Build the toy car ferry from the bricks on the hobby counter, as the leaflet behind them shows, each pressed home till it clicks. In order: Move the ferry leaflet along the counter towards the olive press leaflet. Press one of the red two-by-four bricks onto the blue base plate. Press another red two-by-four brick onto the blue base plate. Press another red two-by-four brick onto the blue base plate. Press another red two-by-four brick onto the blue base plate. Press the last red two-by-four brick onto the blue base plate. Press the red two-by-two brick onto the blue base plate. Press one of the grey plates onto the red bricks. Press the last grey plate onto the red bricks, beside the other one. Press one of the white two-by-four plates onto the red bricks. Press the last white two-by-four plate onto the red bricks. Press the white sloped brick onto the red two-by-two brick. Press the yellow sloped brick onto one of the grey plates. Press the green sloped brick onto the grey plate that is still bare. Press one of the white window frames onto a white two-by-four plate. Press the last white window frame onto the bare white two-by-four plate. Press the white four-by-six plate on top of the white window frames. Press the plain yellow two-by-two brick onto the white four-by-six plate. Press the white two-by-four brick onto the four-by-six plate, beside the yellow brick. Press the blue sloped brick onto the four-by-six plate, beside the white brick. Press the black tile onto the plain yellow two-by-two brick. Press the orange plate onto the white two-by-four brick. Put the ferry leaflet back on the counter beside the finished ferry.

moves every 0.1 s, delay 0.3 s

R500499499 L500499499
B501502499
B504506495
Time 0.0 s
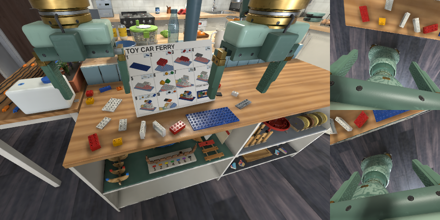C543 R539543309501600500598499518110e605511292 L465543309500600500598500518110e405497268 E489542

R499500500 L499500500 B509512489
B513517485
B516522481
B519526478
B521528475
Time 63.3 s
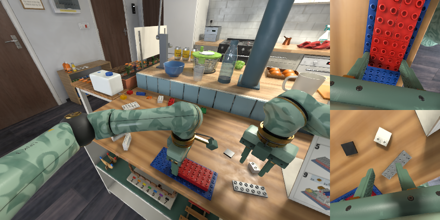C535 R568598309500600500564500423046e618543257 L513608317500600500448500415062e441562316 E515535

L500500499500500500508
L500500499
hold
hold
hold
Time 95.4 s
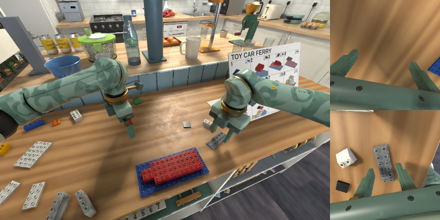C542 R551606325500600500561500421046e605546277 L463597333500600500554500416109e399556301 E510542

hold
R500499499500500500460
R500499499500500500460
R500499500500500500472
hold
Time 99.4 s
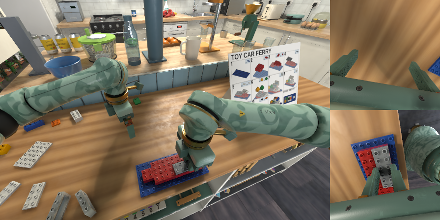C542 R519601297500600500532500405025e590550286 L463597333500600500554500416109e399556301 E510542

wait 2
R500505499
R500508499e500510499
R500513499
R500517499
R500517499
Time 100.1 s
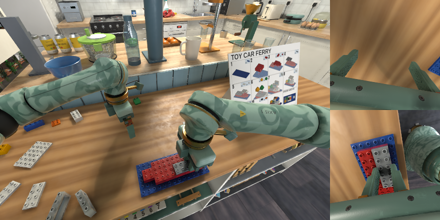C542 R519601298500600501532501405025e590551286 L463597334500600500554500416109e399556302 E510542

R500513500
R500508500
R500502500
R500499499
R500498499
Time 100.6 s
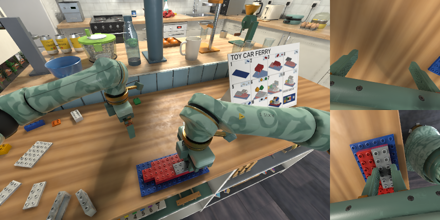C542 R519602298500600501532501405025e590552286 L463597334500600501554500416109e399556302 E510542

hold
R499499500500500500510
R499499500500500500508
hold
hold
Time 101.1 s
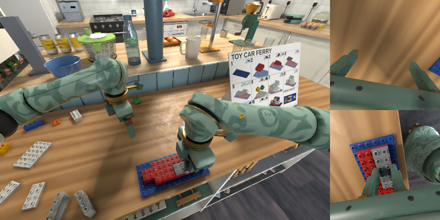C542 R519602297500600500532500405025e590551285 L463597333500600500554500416109e399556301 E510542

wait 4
R501500499
hold
hold
hold
R499486499500498500500 L492498514500494500500
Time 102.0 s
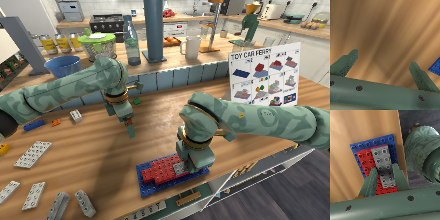C542 R519602297500600500532500405033e590551285 L463597333500600500554500416109e399556301 E510542

R498473500500496501513 L483496530500487500500
R489470506500492500500 L476494542500479500500
R480477513500489500500 L473493548500473500500
R474490517500488500500 L470494552501469500500
R475503517500490500500 L470495552501467500500e517495510
R483513511500493500500 L473497548501471500500
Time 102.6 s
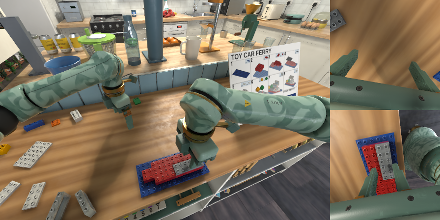C542 R516592299500600500540500409033e585543288 L456596347500600500572500430109e401553303 E510542

R492516505501496501500 L476500542501477501500
R498511501501498501500 L483506531501485501500
L489511519502492501500
L494508509502497501500
hold
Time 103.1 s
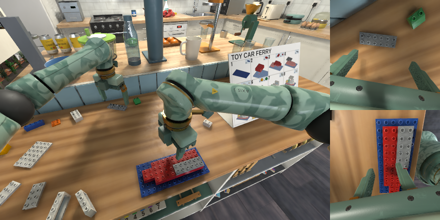C542 R507596305500600500553500415046e578544290 L442595372500600499596499474109e412551308 E510542

hold
hold
R500500500 L501512499
L502524499
L502525499
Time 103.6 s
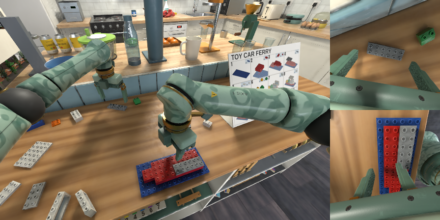C542 R507596305500600500553500415046e578544290 L440598376500600500598500478109e413551309 E510542

L501518500
L500508499
L499502499
hold
L500499500500500500460
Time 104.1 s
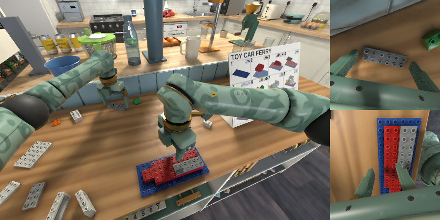C542 R507596305500600500553500415046e578544290 L440608376500600500598500478109e414557308 E510542

L501499500500500500460
L500499499500500500460
L500499499500500500490
L500500499500500500490
L500499500500500500490
